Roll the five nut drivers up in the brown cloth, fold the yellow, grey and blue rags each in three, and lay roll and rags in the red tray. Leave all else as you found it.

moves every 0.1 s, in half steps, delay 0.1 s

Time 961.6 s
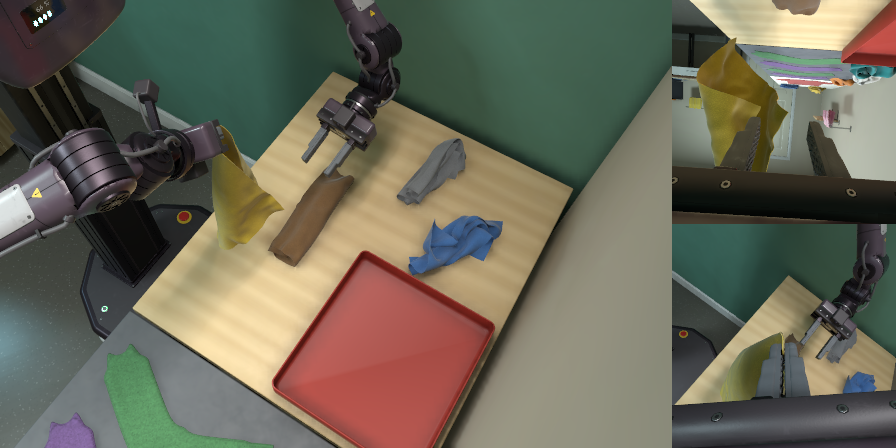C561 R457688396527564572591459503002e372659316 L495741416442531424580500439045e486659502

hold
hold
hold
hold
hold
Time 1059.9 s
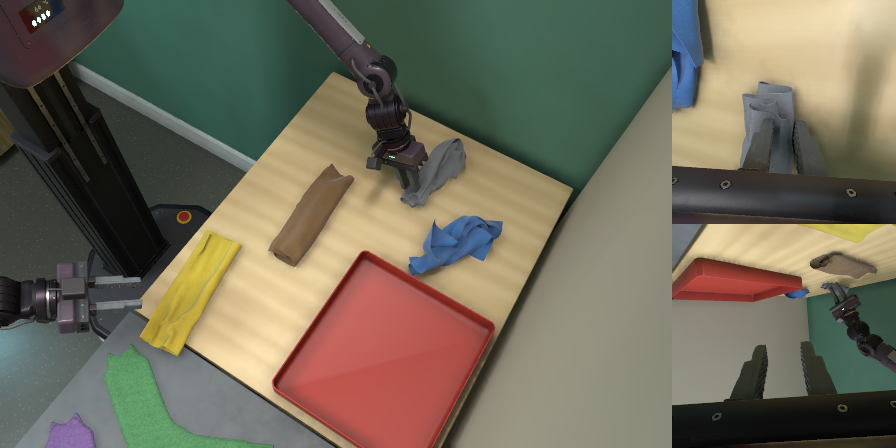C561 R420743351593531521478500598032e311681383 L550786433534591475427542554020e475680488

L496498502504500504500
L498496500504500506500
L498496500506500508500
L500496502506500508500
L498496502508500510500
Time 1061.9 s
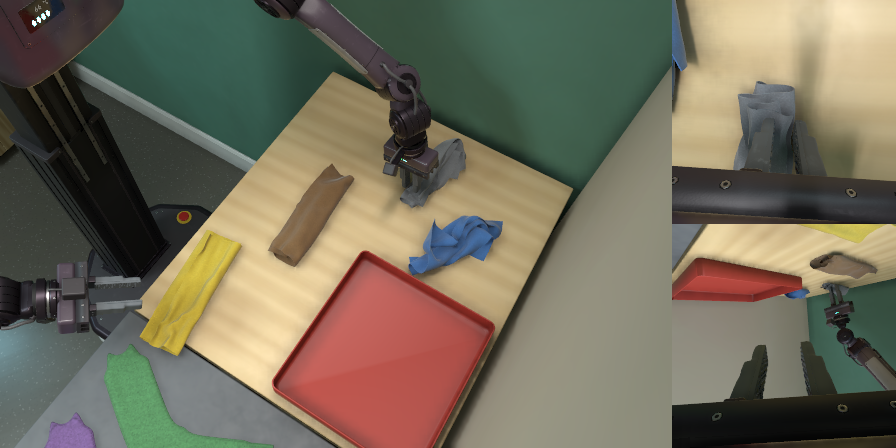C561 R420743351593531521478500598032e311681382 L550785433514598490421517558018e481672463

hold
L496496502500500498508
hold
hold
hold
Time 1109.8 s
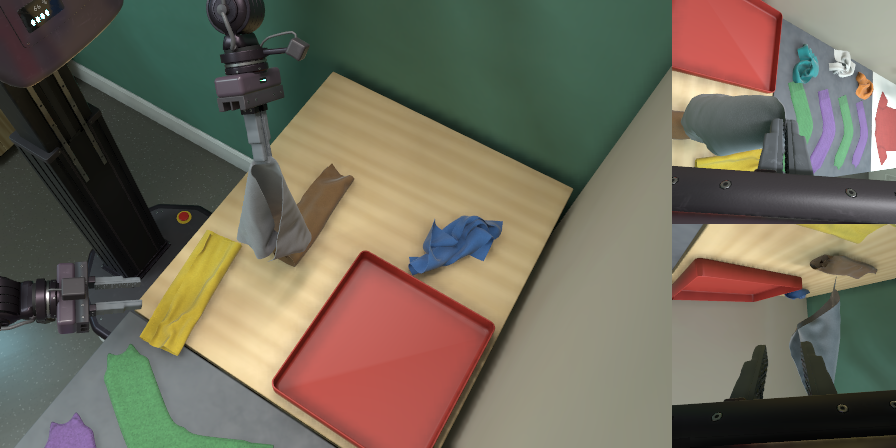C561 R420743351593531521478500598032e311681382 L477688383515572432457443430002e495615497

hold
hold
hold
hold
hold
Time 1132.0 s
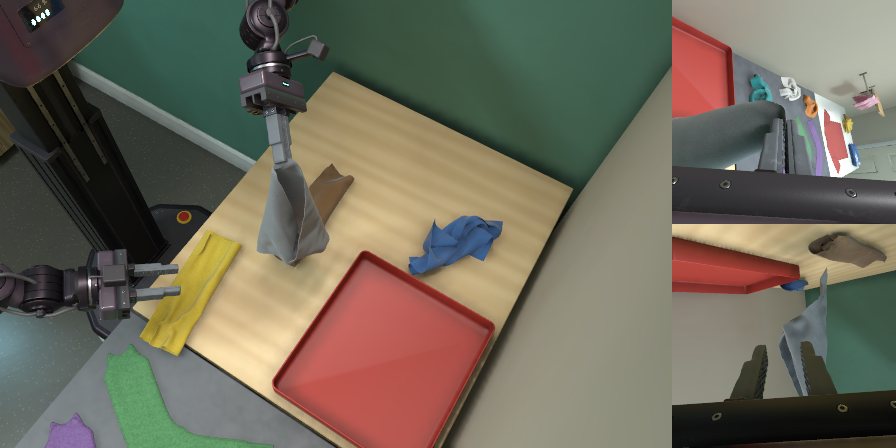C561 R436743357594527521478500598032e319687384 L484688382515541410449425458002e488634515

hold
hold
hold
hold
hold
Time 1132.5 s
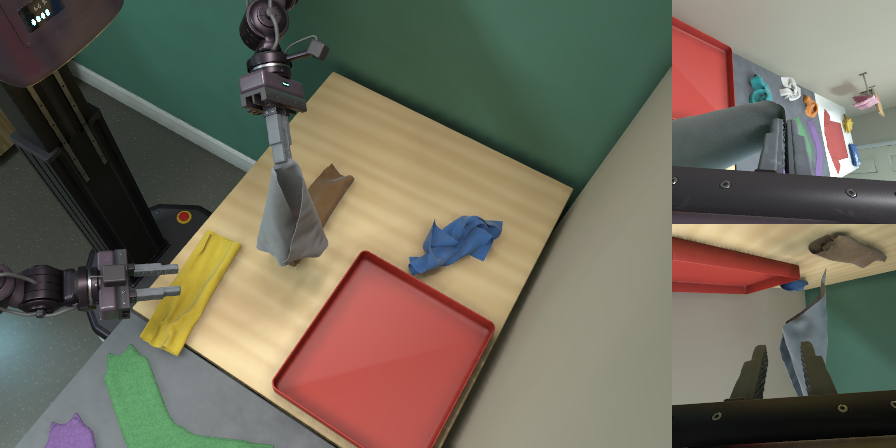C561 R436743357594527521478500598032e319687384 L484688382515541410449425458002e488634515

hold
L496498498
hold
hold
hold
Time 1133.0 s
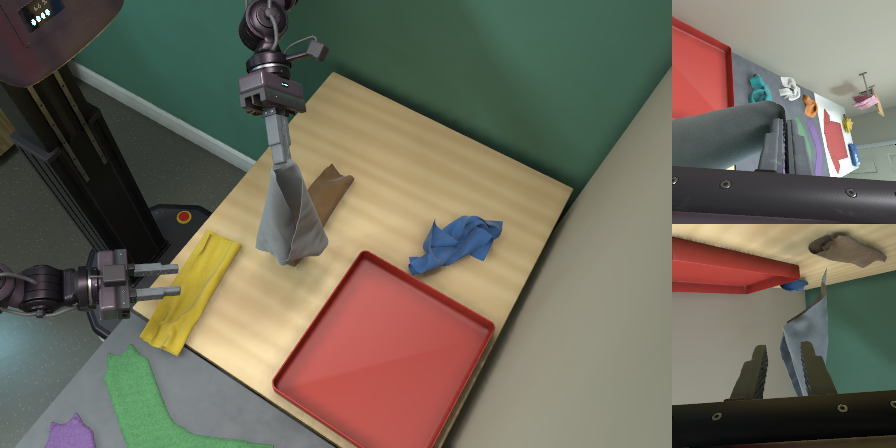C561 R436743357594527521478500598032e319687384 L484688381515541410449425458002e488634515

hold
hold
hold
hold
hold
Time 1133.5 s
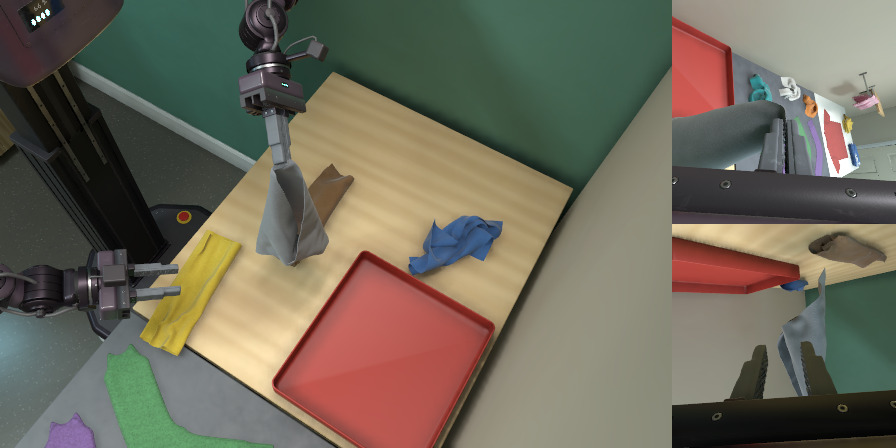C561 R436743357594527521478500598032e319687384 L484688382515541410449425458002e488634515

hold
hold
hold
hold
hold
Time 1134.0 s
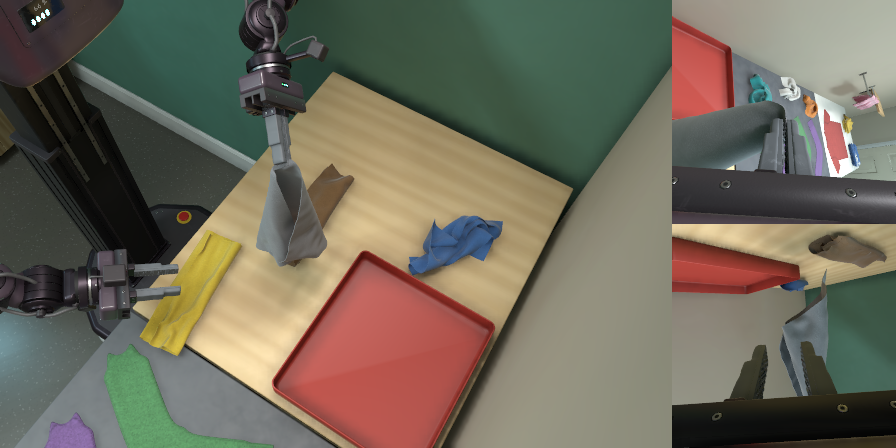C561 R436743357594527521478500598032e319687384 L484688382515541410449425458002e488634515

hold
hold
R506498498500498500500
R516498494500494500500
R528496492500490500500
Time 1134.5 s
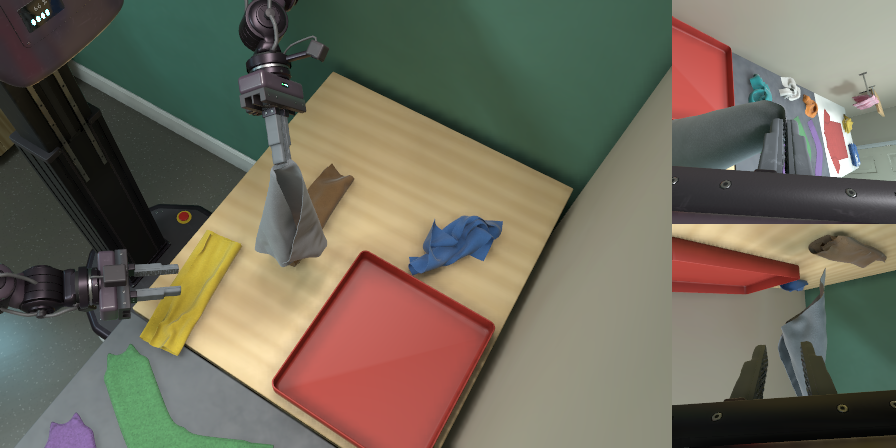C561 R437743357594527522477500597032e320688383 L484688382515541410449425458002e488634515

R538494492500486500500 L498500500
R544494492500484500500
R548494494500484500500
R548492496500484500500
R548490498500486500500
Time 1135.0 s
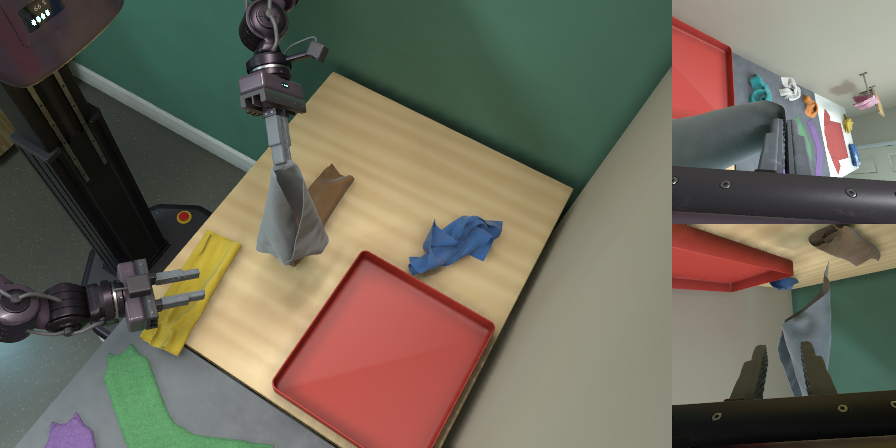C561 R448742355590527533465500594032e329692371 L484688381515541410449425458002e488634515

R548492500500488500500
R548492504500488500500
R548490504500490500500
R544492506500490500500
R532494506500492500500
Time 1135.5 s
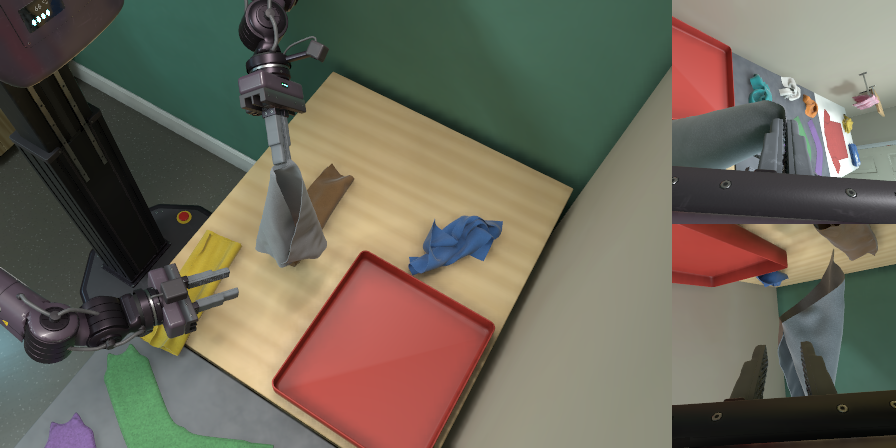C561 R462740355586527544454500589032e342695361 L484688381515541410449425458002e488634515

R520494506498494500500
R510496504
R502496502500500500500
hold
hold
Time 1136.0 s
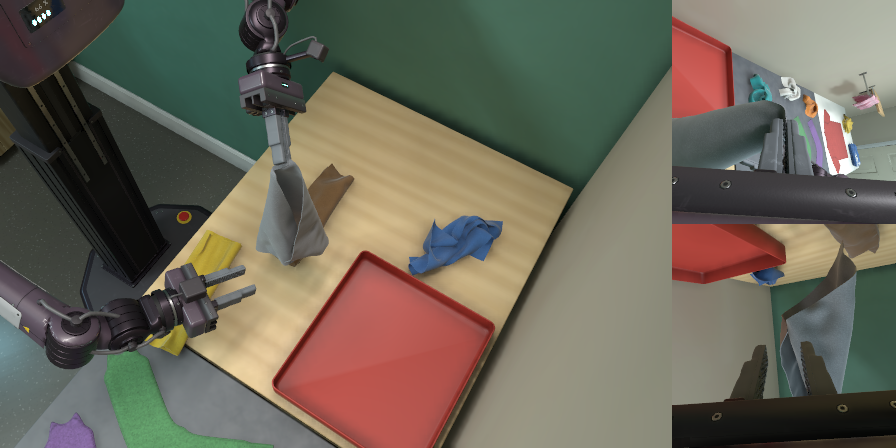C561 R468739356584527548450500587032e348695358 L484688381515541410449425458002e488634515

hold
hold
hold
hold
hold
hold
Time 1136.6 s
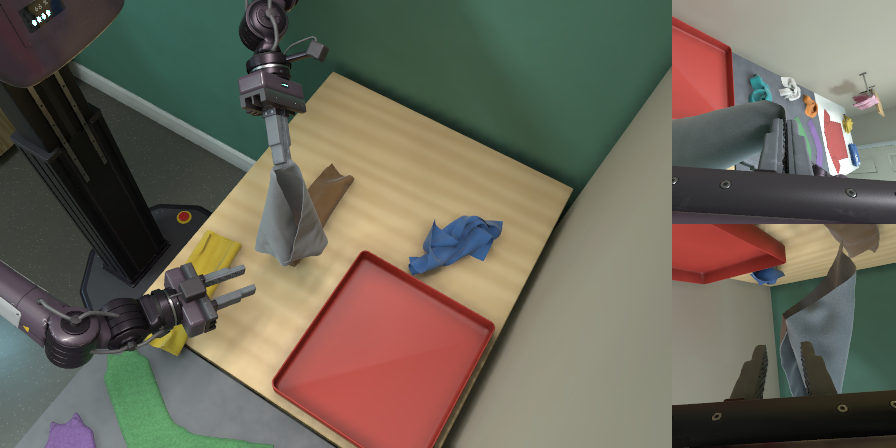C561 R468739356584527548451500587032e348695358 L484688381515541410449425458002e488634515

hold
hold
R502496500500500500497
R508492500
R516486502500500502500
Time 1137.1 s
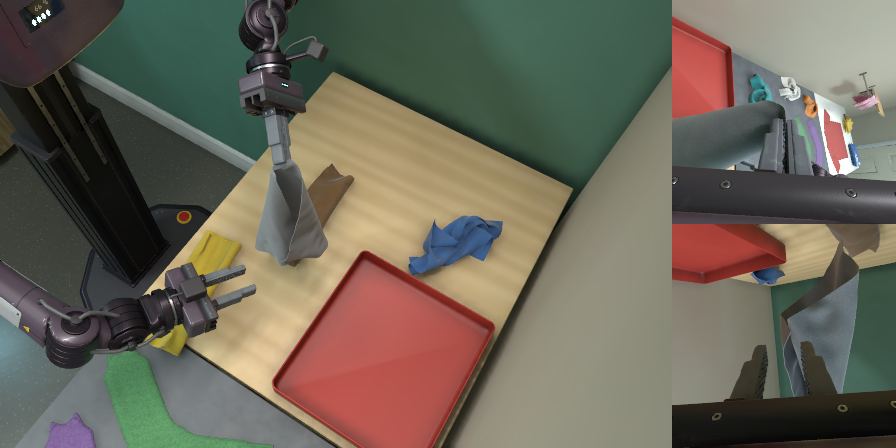C561 R468738356584527548451500587032e348695358 L484688381515541410449425458002e488634515

R520482502498500502500
R524480504498500502500e522506502
R526482504
R526484504498500502500
R526486506
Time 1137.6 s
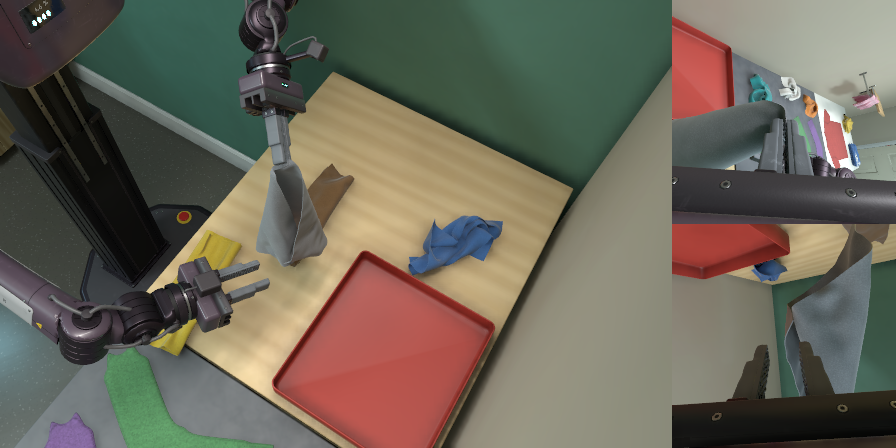C561 R475734357583529547450500587029e352696358 L484688382515541410449425458002e488634515

R524490508500500502497
R524492508
R524496510498500502500
R526498512
R524500514
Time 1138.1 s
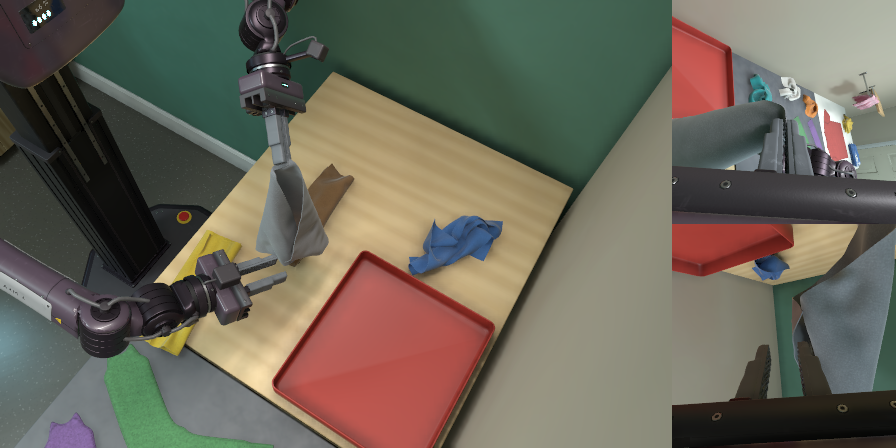C561 R482732359582531547450500587026e358697358 L484688381515541410449425458002e488634515

R524500514
R522502514
R520504514
R514504512
R510502508
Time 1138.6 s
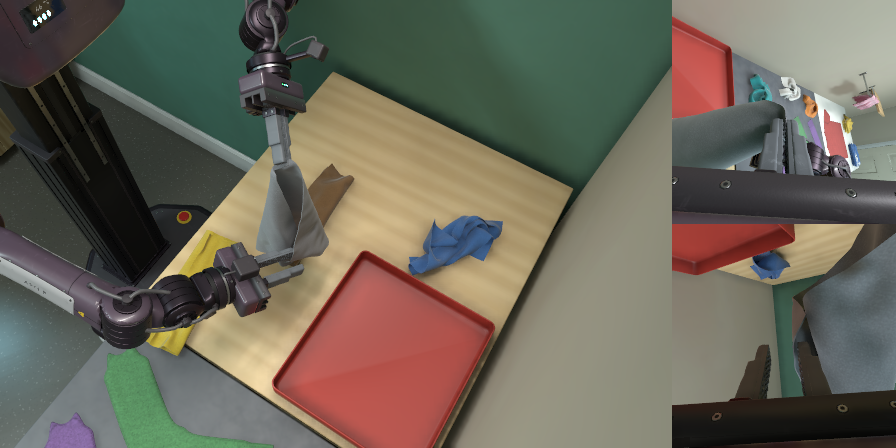C561 R489733363582531547450500587026e364697359 L484688382515541410449425458002e488634515

R504502504
hold
hold
hold
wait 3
R496498500
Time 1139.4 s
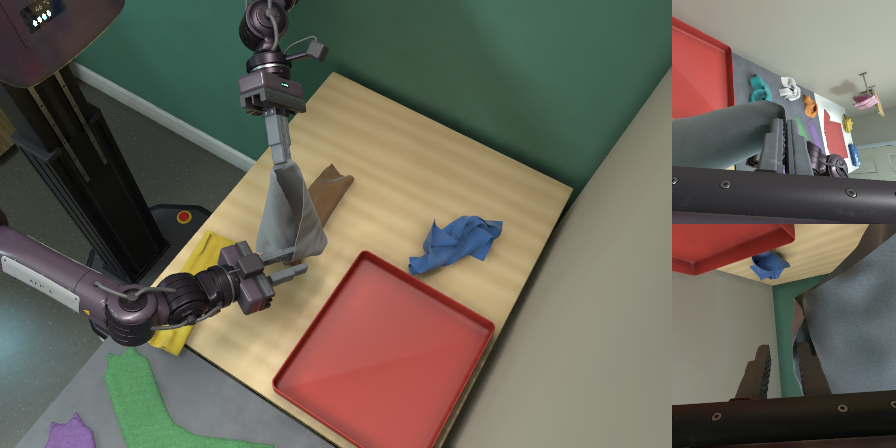C561 R490734363582531547450500587026e365697359 L484688382515541410449425458002e488634515

hold
hold
hold
hold
hold
hold
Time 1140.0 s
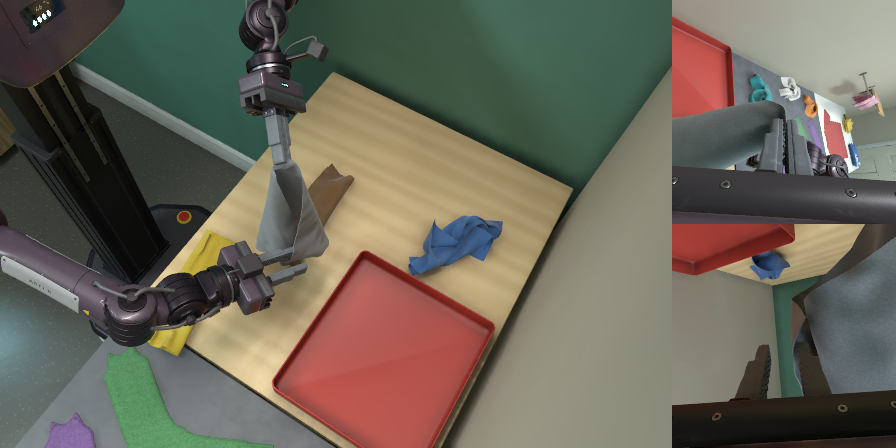C561 R490734363582531547450500587026e365697359 L484688382515541410449425458002e488634515

hold
hold
hold
hold
R496500498
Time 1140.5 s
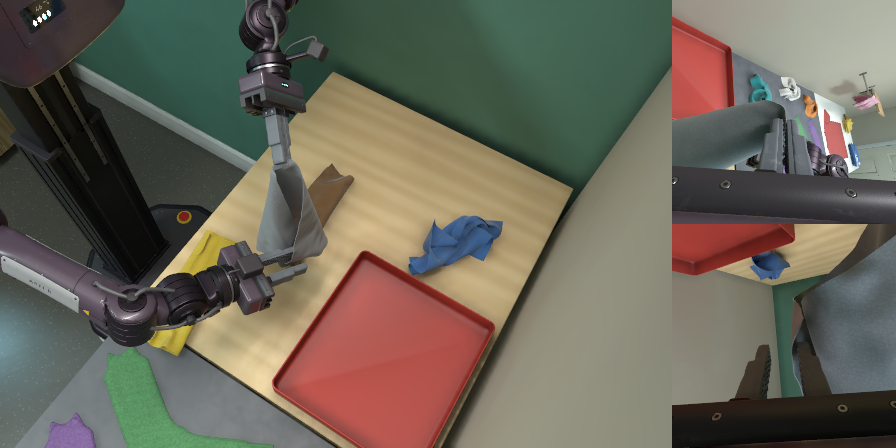C561 R490734363582531547450500587026e365697359 L484688382515541410449425458002e488634515

R496502498
R496506498
R496510498
R494512498
R494512498
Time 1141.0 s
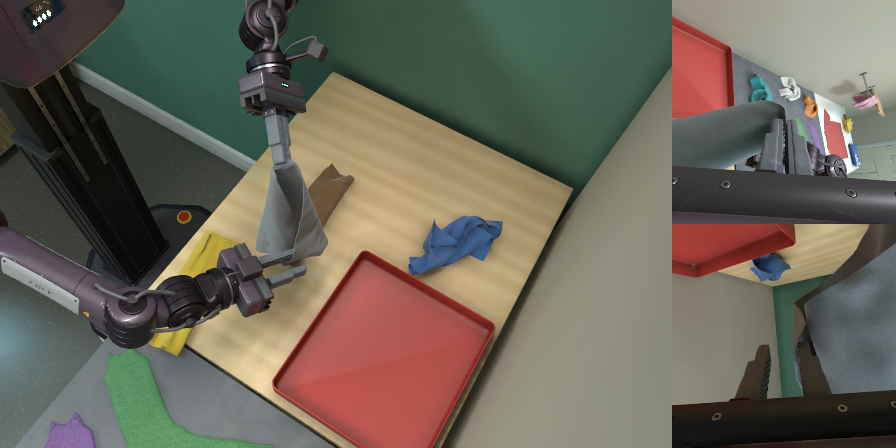C561 R490736363582531547450500587026e365697359 L484688382515541410449425458002e488634515

R494512498
R494512498
R494512498
R496510498
R496508498
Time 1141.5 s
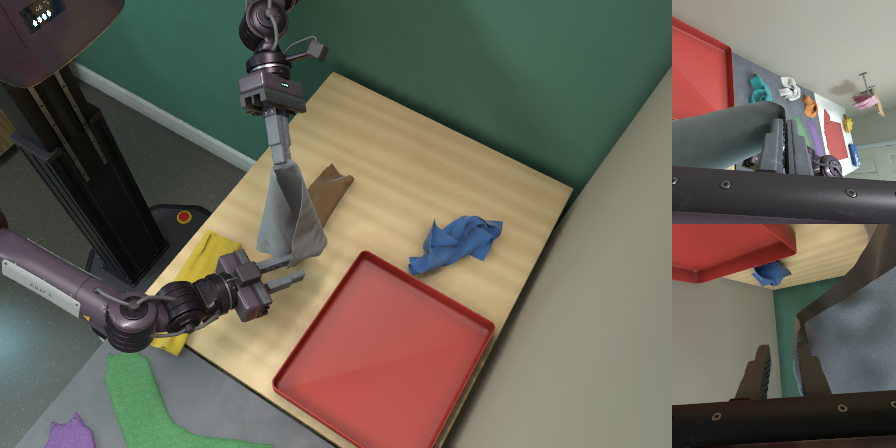C561 R489739362583531547450500587026e365697358 L484688382515541410449425458002e488634515

R496506500502500498500
hold
R498498502500500500500
hold
hold
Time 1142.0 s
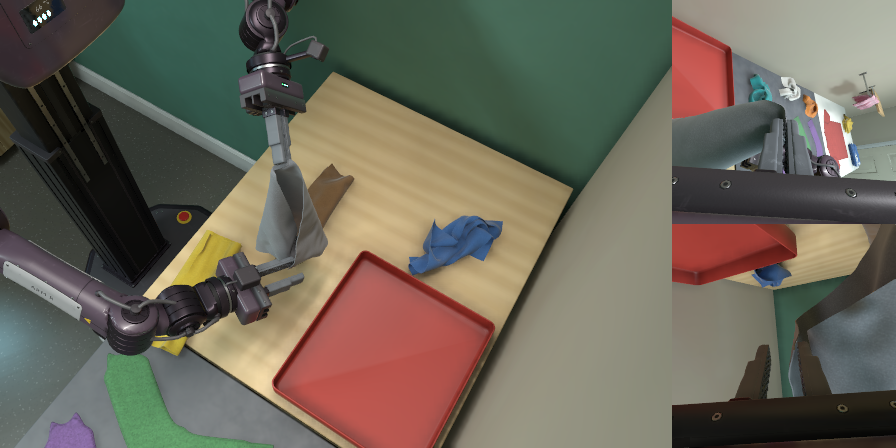C561 R488741362583530547450500587026e366697358 L484688382515541410449425458002e488634515

hold
hold
R498498500500500502500
R500498502498500504500
R500498502496500504500
R500500502496500506497
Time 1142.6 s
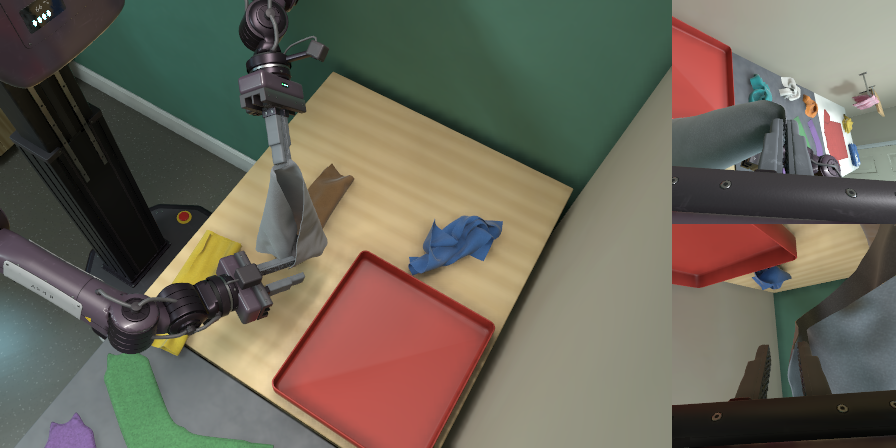C561 R489741362582533547450500587026e366697358 L484688382515541410449425458002e488634515

R500502502496500508500
R502500502496500508500
R502498502496502506500
R500498502496500504500
hold
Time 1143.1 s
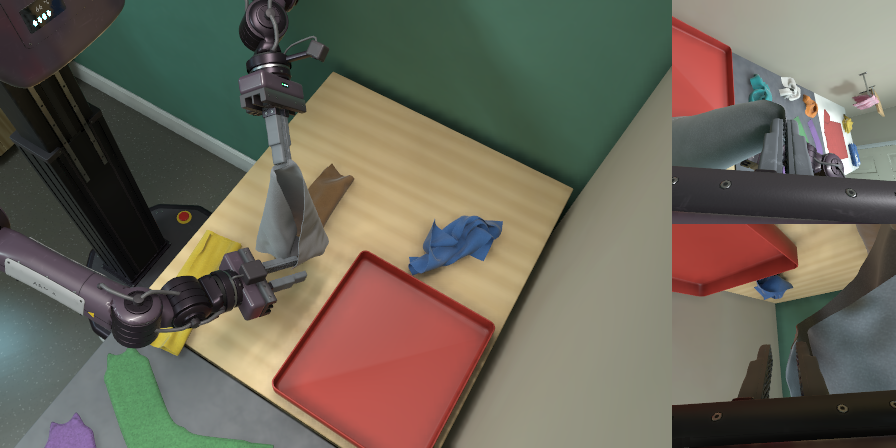C561 R490741363580540545451500587023e366697358 L484688382515541410449425458002e488634515

hold
hold
R496498502500500500492
R496498504500500500486
R496498504
R496498504500500500477
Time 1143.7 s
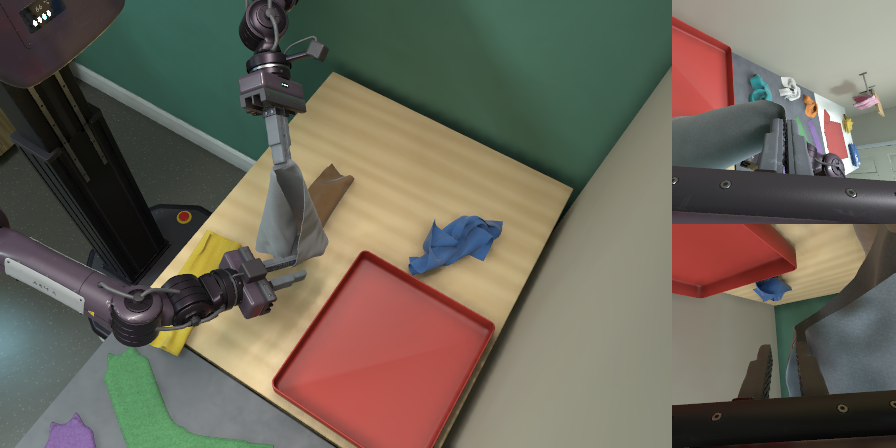C561 R489741363579540545450500587023e366697358 L484688382515541410449425458002e488634515

R496498504
R496500504
hold
hold
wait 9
Re500496492
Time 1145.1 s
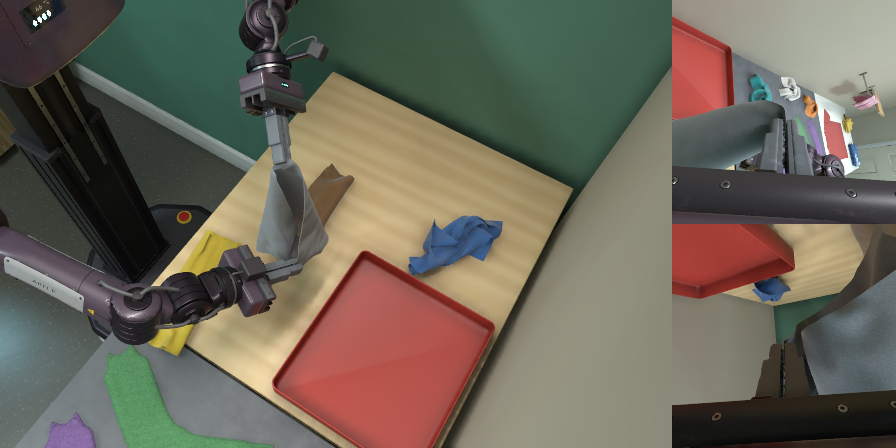C561 R489741364579541545450500587002e365697358 L484688382515541410449425458002e488634515

Re494488470
R498496500e490480454
Re492476448
Re494474450
Re496474452
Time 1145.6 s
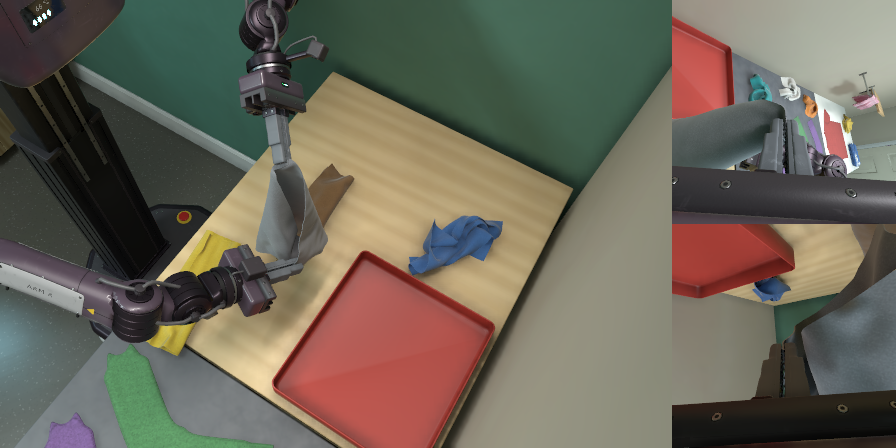C561 R489741364579541545450500587002e363694350 L484688382515541410449425458002e488634515

Re500472452
Re504470454
Re508468458
Re510468462
hold
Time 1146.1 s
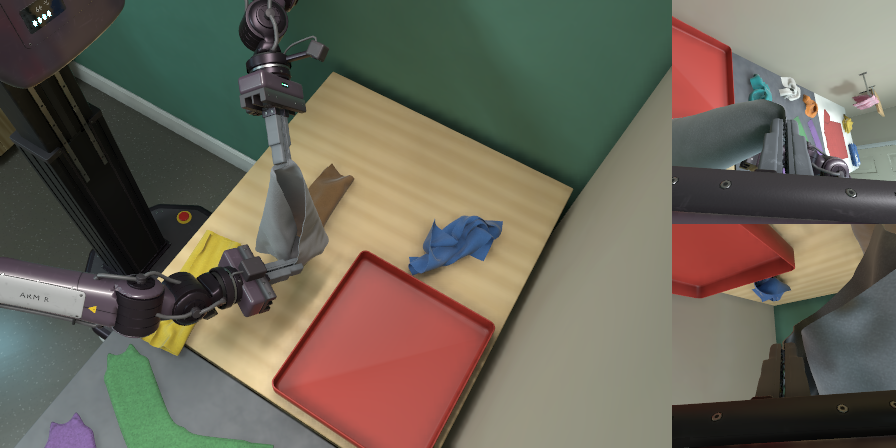C561 R489741364579541545450500587002e363686337 L484688382515541410449425458002e488634515

hold
hold
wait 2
R498500502
R496500500
R494494496496500502500e500492490 L498498502498502498500
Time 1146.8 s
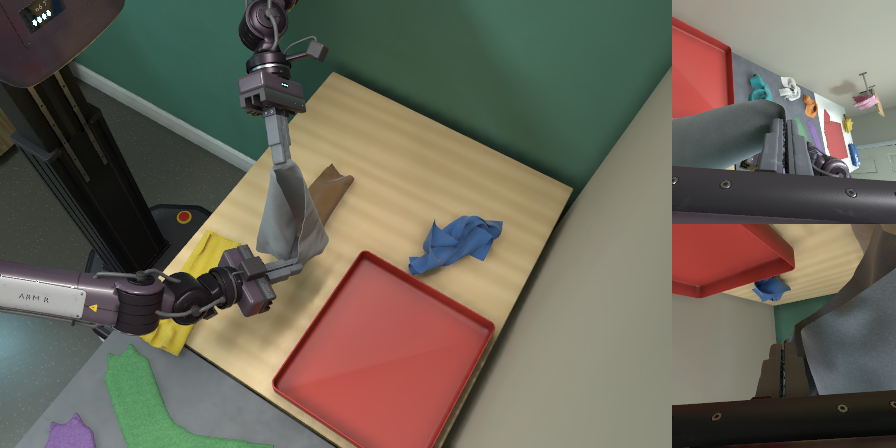C561 R489741364579541545450500587002e363684335 L484688382515541410449425458002e488634515

R490488488492500502500e496486484 L500494502498506494500
R486484480488500504500 L502494500496510490500
R482478476484500506500 L504492500494514486500
R480476470482498508500 L504494500494516486500
R478476468480498508500 L504494500492518486500
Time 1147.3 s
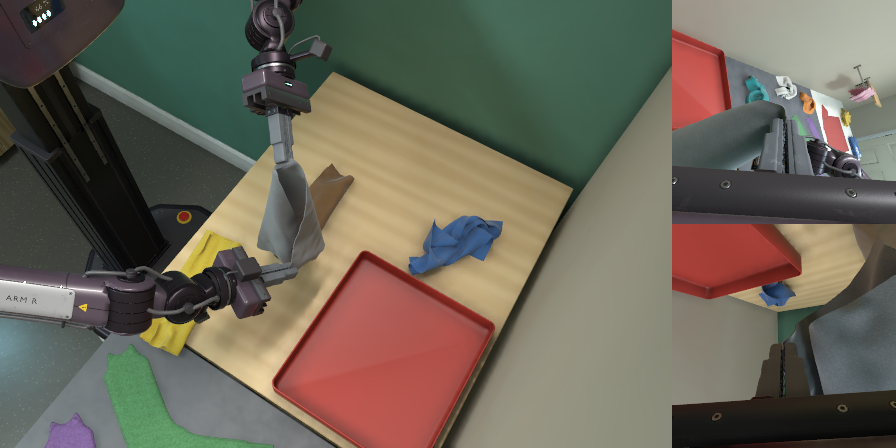C561 R486738360578547541450506587002e360680331 L485687381511537408441428464002e487634516

R478476470480498508500 L504496500492518484500e502494496
R478476472480498508500 L504496500492518484500
R480474470478498508500 L504496498492516484500
R478476472478498508500 L502498496492518484500
R480476472480500508500 L502502496494518482500
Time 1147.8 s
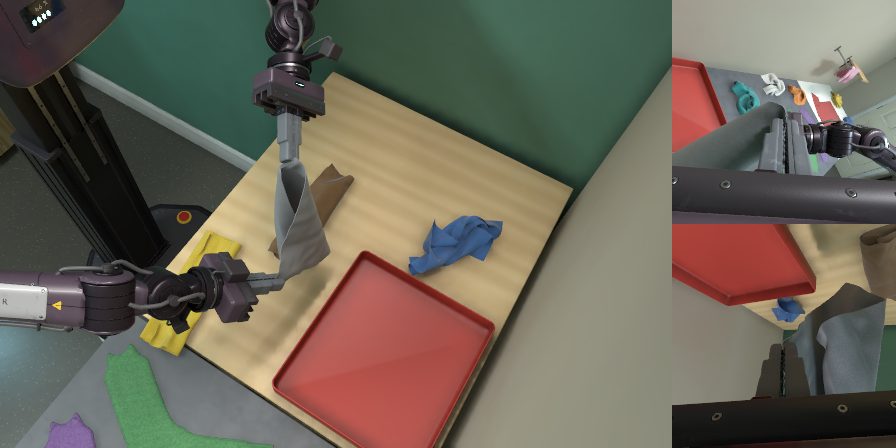C561 R481732351573560532448519583002e356672325 L487686381501530405426436479002e487633516

R480476472480500508500 L504504496494518482500
R478478474478498508500 L504506496492518484500
R480478474478498508500 L504508496492516486500
R480480474480498508500 L502510496492516484500
R480480474480498508500 L502510496492518484500
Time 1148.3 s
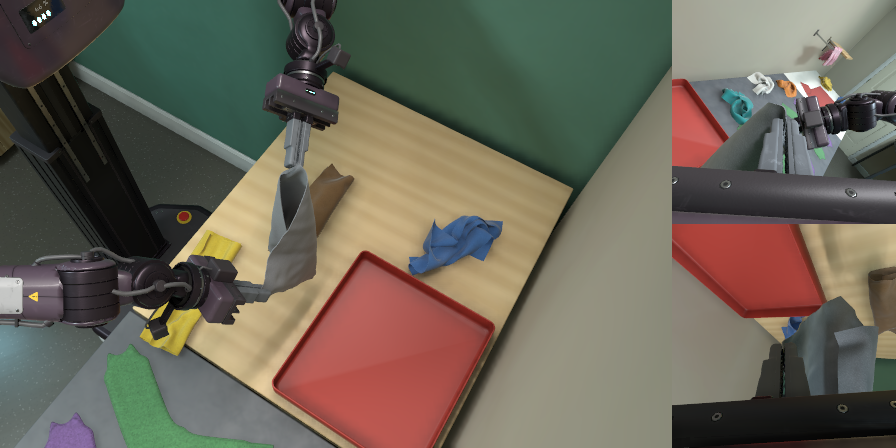C561 R476726343568570520445531578002e354666320 L488688379489524404415447497002e489634513

R480482476480498508500 L502512496494518484500
R480484476480498508500 L502514494494518484500
R480484476478500508500 L504516494492518484500
R480486478478500508500 L502520492492518484500
R482486480478498508500 L502522492492516484500
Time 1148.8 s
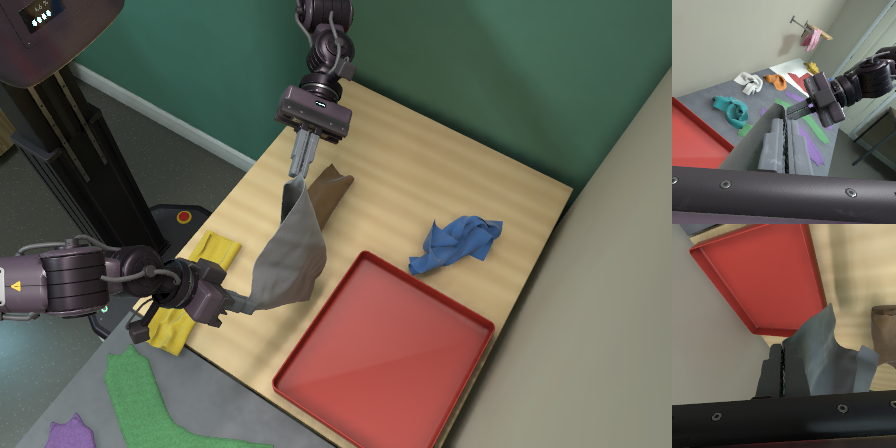C561 R471721336563578506442541570002e353661318 L490692378476521405409461515002e491636508

R482486478480498508500 L502524492494516484500
R482486478480498508500 L500524492494516484500
R482488480478500508500 L500524490492518482500
R482490482478500508500 L500526490492518484500
R484488482480498508500 L500528490494518484500
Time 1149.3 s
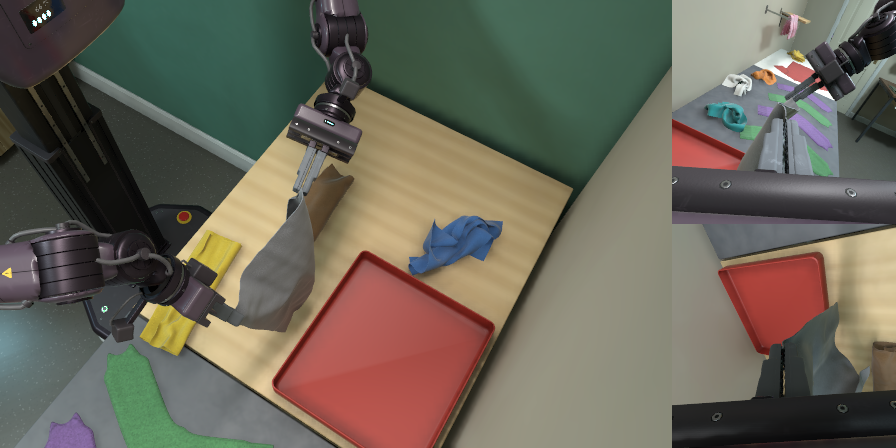C561 R467718330557582491437550560002e353658316 L490699375464519409408477532002e494639499

R484490482480498508500 L500530488494516484500
R484490482480500508500 L500530488492516484500
R484492484480500508500 L500530488492516484500
R486494488482498508500 L498530488494514486500
R488494490486498506500 L498522492496512490500
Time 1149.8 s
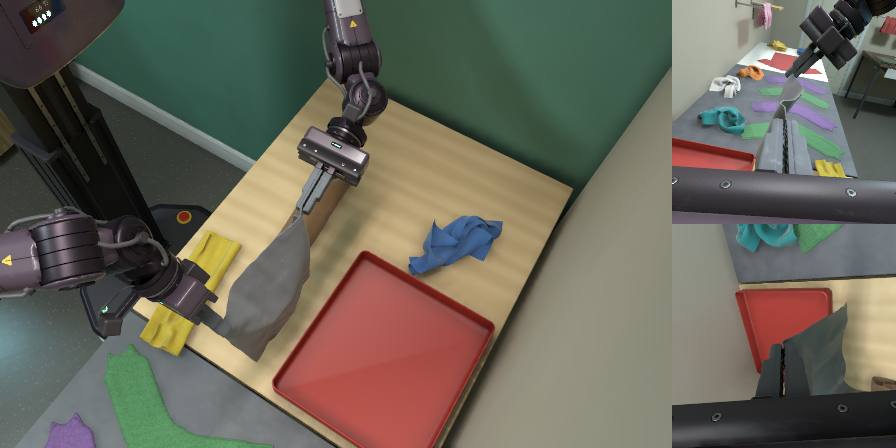C561 R463716324551583476433556549002e355657315 L491708371452520415412493548002e495644488

R492494494490500504500 L498514496498508492500
R494496498 L498508500
R496498502498500500500
hold
hold
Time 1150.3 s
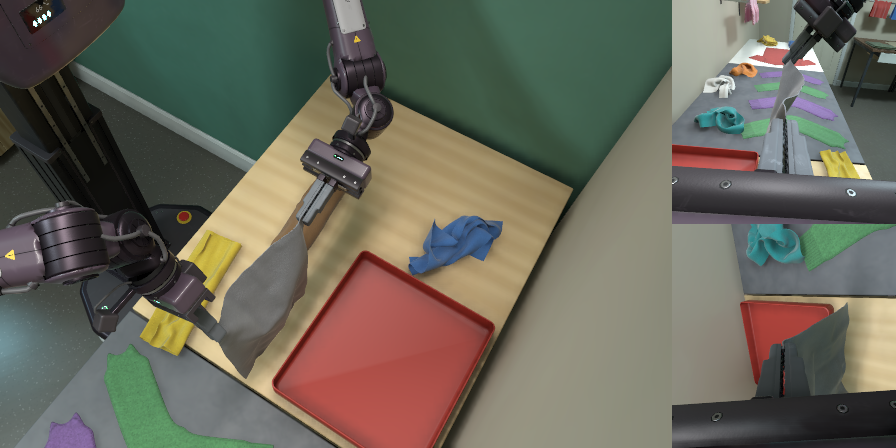C561 R461715322548582469431557544002e356656315 L491712369448521417415499553002e495646483

L500498502498502500500
hold
hold
hold
hold
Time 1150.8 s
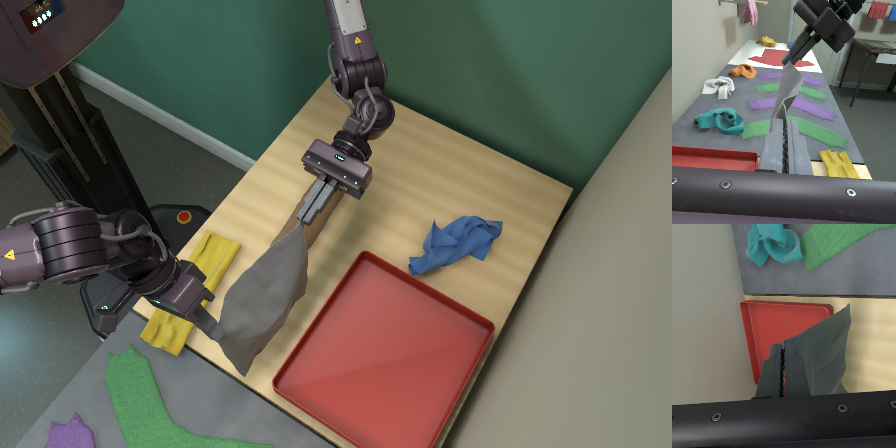C561 R461715322548582469431557544002e356656315 L491712369447521418416500554002e495646483

hold
hold
R500498504
hold
hold
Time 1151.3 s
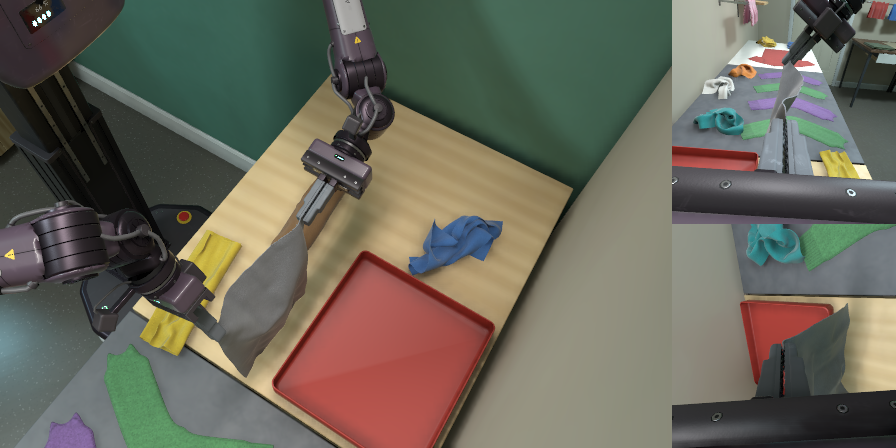C561 R461715323548582469431557544002e356657315 L491712369447521417416500554002e495646483

L498498504
hold
hold
hold
hold
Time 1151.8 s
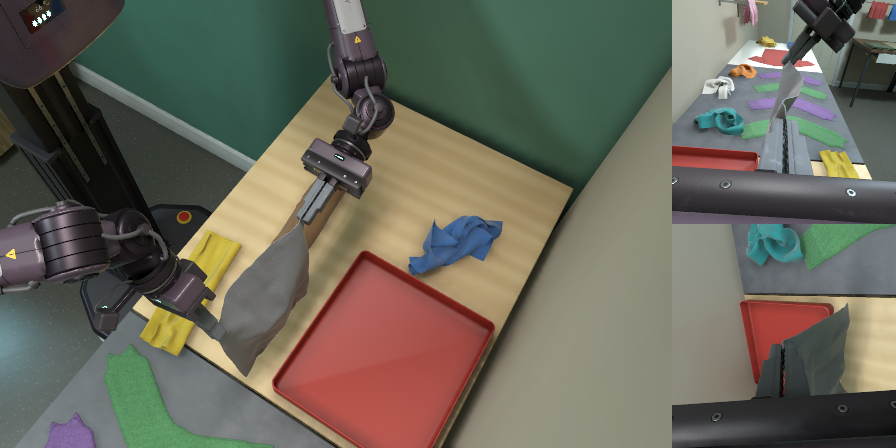C561 R461715323548582469431557544002e356657315 L491712370447521417416500554002e495646483

hold
hold
hold
hold
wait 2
R498498502500500502500 L498498502496500502500
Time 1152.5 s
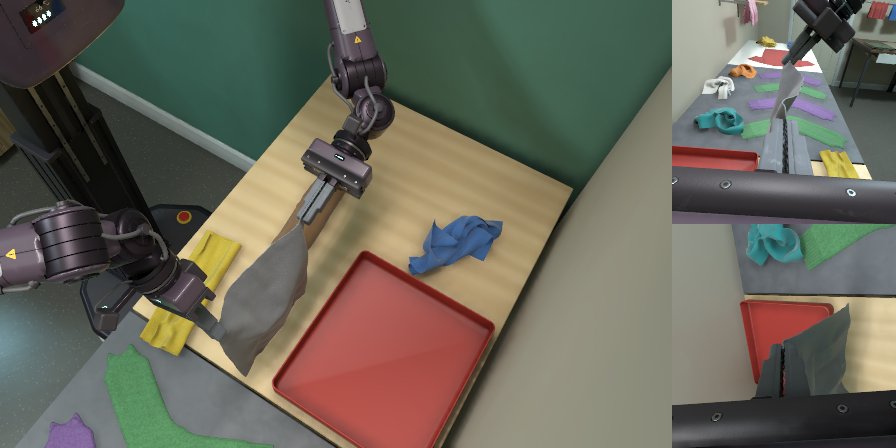C561 R461715323548582469431557544002e356657315 L491712370447521417416500554002e495646483

R498498500502500504500 L500498502494500504500
R498498500504500506500 L500500504492500506500
R498498500504500506500 L500500504490500506500
R498498500504500506500 L498500504488500506500
R496498498504500508500 L498500502488498506500
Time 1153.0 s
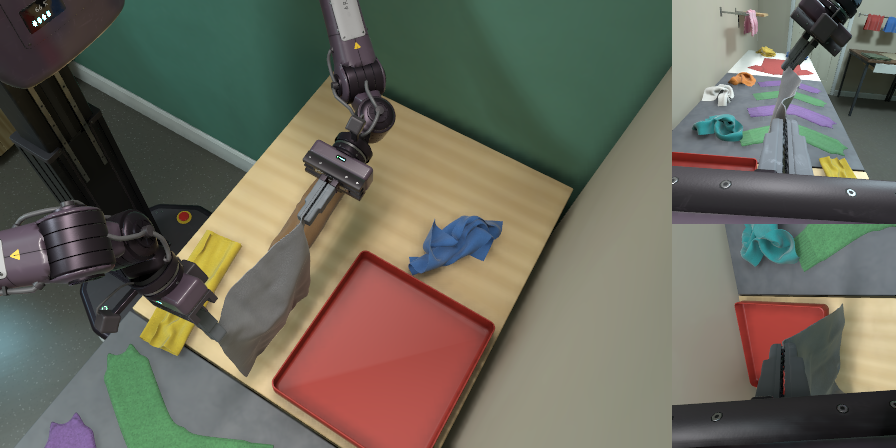C561 R461715322545585471429553546002e359657315 L491712370447514417416499554002e494651483

R496498500504500508500 L498500504488500506500
R498498500504500506500 L500500504488500508500
R498498498504500506500 L500500502488500508500
R498498500504500506500e520492496 L498500502490500506500
R498498500504500506500e520488494 L498500504490500506500
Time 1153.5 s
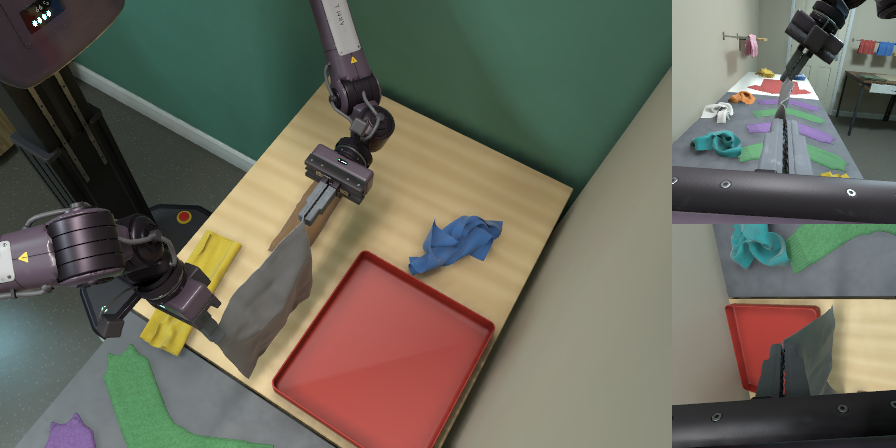C561 R461715322539588475426547548002e362657315 L492712370447501416416500553002e490659482

R498498500502500506500e516490496 L498500504492500504500
R496498502502498504500e514492498 L498500504494500504500
Re508494498
L498498502
hold
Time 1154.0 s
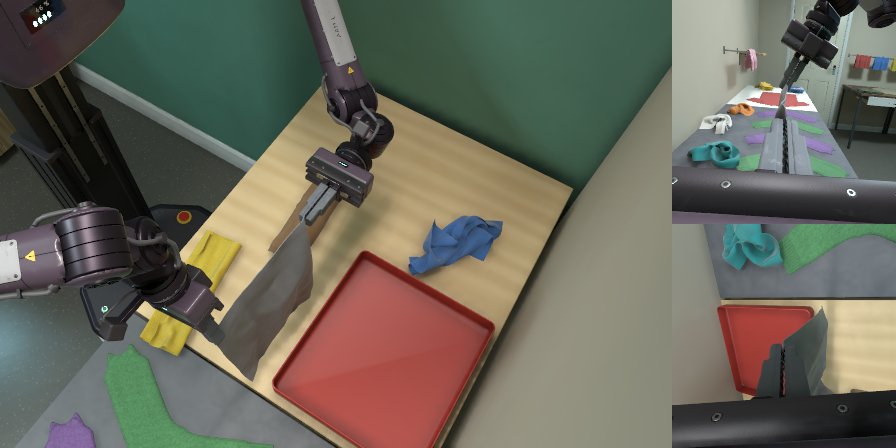C561 R461715321536591477423542548002e365654314 L492713371447493416416500554002e487665481

hold
hold
hold
hold
hold
hold
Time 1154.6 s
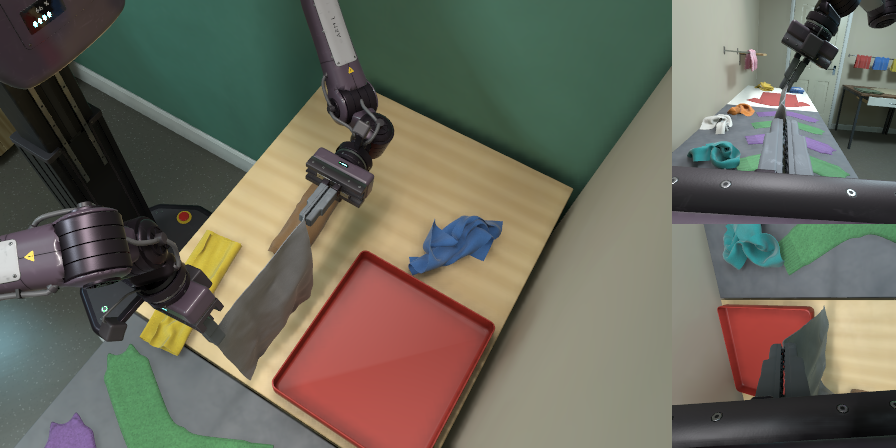C561 R461715321536590477423543548002e365654314 L492713370447493416416500554002e487665481

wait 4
R502498504 L500498504
R506498506 L504498506500502498500
R510498508 L510498510500504498500
R514498512e524496500 L514498512500506500500
R516498514e530492500 L516500514502506500500
R518498514e532494502 L516500514502506498500
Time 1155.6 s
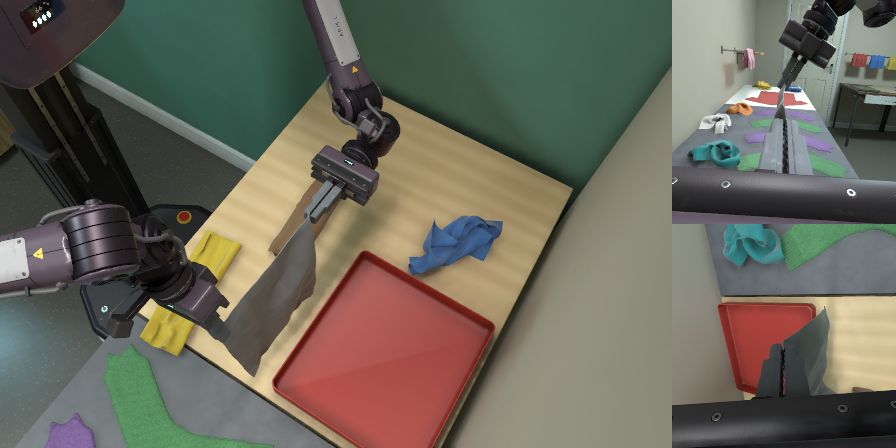C561 R463715323536590477423543548002e368654314 L494713372444494417417500556002e487665480

R518500514e532494502 L516498514500506498500
R518498514500502500500e532494502 L516498514500506500500
R516498514e530494502 L516500514500508500500
R516498514e528494504 L516500514500508498500
R516498512 L514500512502506498500
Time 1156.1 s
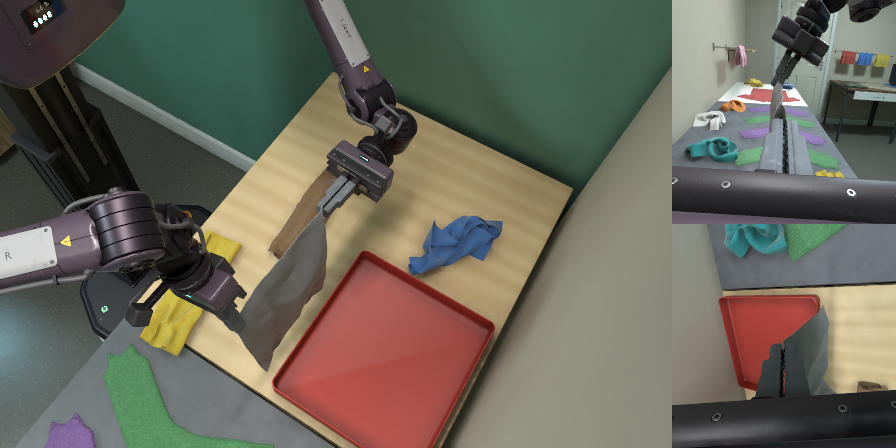C561 R468715326536591477424542549002e375652314 L500713375439495421421500561002e487666477

R514498512 L512498512502506498500
R510498510 L508496510
R506498508e516492500 L506496508500502500500
R502498506 L502498504500502500500
hold
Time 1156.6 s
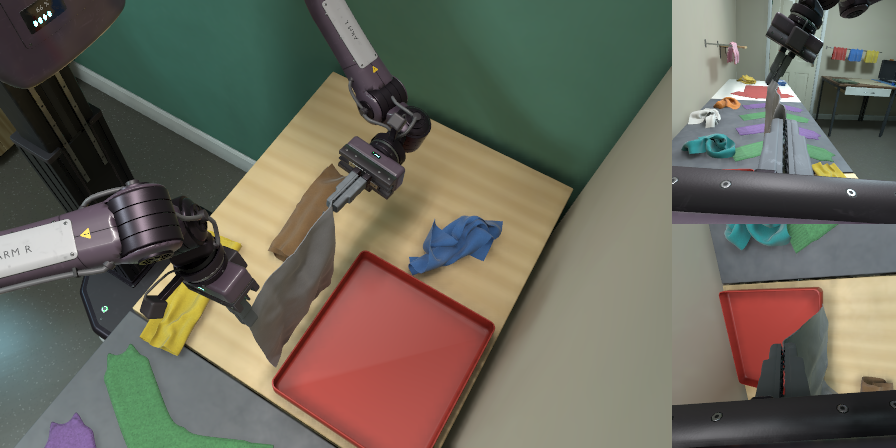C561 R472715329536591477424542549002e379651315 L503713378436497423423500564002e486666474

hold
hold
hold
hold
R498500502
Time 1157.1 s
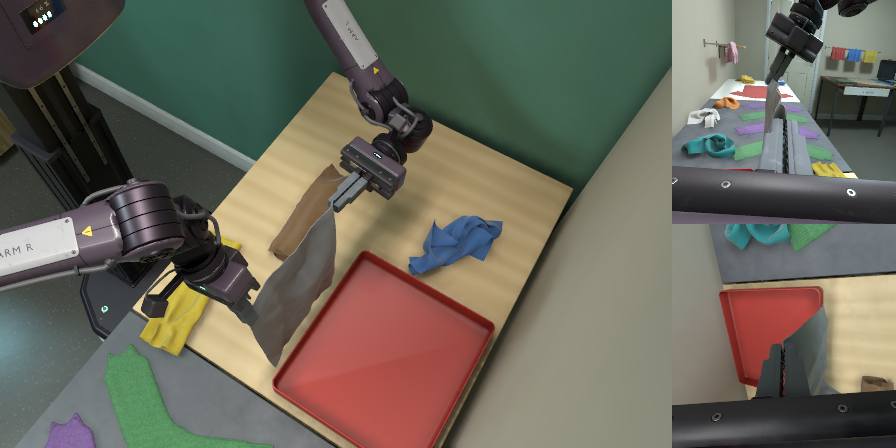C561 R472715329536591477424542549002e380651315 L503714378435497424424500565002e486666474

R498510500e506512502 L496508502e494518488
R498526500e506528502 L496526502e494536488
R498538502e506540502 L496538502e496546490
R498540502e506542502 L498538502e498546492
R498530502e506536502 L498530502e498536492
